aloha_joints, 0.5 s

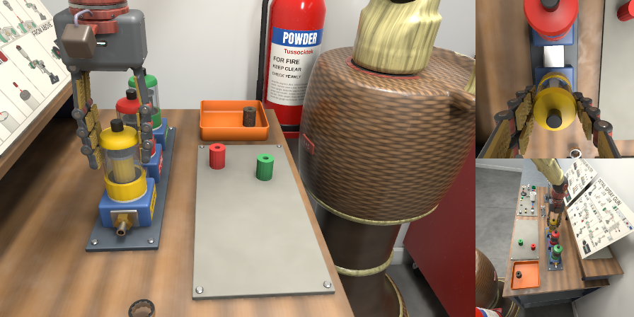R joints -20 24 25 85 0 46 120, 613 217 985, 1 1 -100, -98 18 -1, 52. Torso joints 267. Camera 580 671 1242, -25 -81 -53, -96 27 3
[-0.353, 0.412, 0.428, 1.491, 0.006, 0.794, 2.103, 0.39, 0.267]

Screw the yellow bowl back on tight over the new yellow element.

[-0.354, 0.414, 0.428, 1.489, 0.005, 0.798, 2.117, 0.51, 0.267]
